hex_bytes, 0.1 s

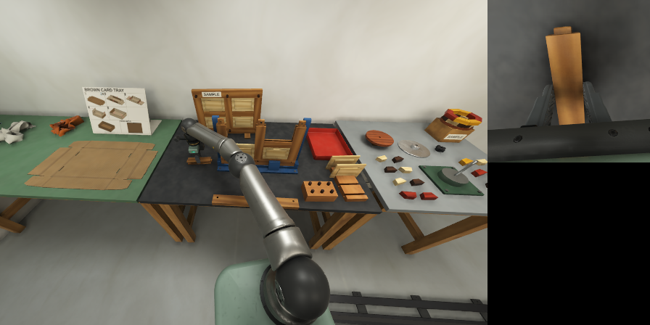R -261 676 663, 0 100 0, -5 0 100, 35. Base. Head -9 47. Camera 705, 0 73 68, 100 0 0

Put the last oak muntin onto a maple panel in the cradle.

8007F975A7F17FE7FEC55800800800800800
